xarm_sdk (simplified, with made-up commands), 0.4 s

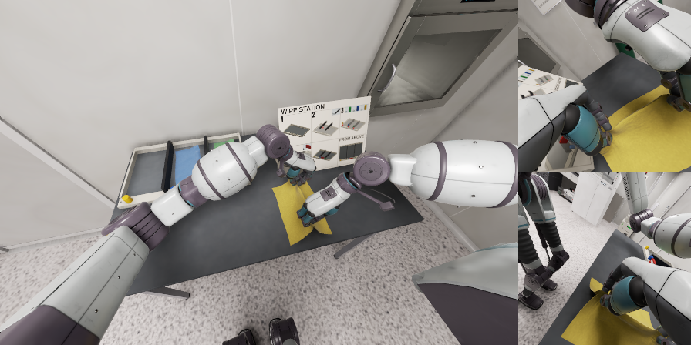R 374 -268 67, -2 0 -100, 3 100 0, 0, tips 24 64 150, 30 84 153, 6 72 154. L 541 -278 69, 2 -1 -100, 4 100 -1, 0, tips 23 -43 152, 30 -63 153, 6 -58 153. Base. Head -15 52. Camera 186 -19 643, 60 -16 -78, -26 -97 0
right.set_servo_cartesian([374.4, -268.0, 66.9, -180.0, -1.2, 178.2])
right.set_gripper_position(0)
right.move_thumb(23.7, 64.1, 149.7)
right.move_index(29.7, 84.2, 153.4)
right.move_middle(5.8, 72.1, 154.0)
left.set_servo_cartesian([541.0, -278.2, 69.0, -179.7, 0.9, 177.8])
left.set_gripper_position(0)
left.move_thumb(22.8, -43.0, 151.8)
left.move_index(30.1, -62.6, 152.7)
left.move_middle(6.3, -57.8, 153.5)
base.move(0.0, 0.0, 0.0)
head.move(-14.9, 51.6)

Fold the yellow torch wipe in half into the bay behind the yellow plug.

right.set_servo_cartesian([383.7, -255.7, 106.9, -179.8, -0.1, 177.7])
right.move_thumb(22.7, 68.9, 147.2)
right.move_index(29.7, 82.6, 152.8)
right.move_middle(6.2, 67.3, 152.0)
left.set_servo_cartesian([552.0, -259.1, 111.2, -179.6, 1.4, 177.8])
left.move_thumb(22.6, -50.1, 149.7)
left.move_index(29.7, -59.7, 151.9)
left.move_middle(6.6, -54.6, 151.8)
base.move(-0.1, 0.0, 0.0)
